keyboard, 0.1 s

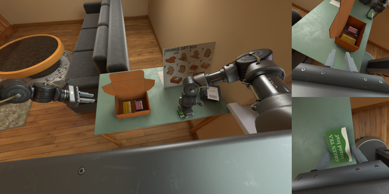R 270 694 302, 17 98 3, 21 0 -98, 67. L -322 531 323, 64 71 29, 42 -1 -91, 30. Base. Head -6 58. Camera 710, 0 85 53, 100 0 0

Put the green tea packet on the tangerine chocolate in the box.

R> x3
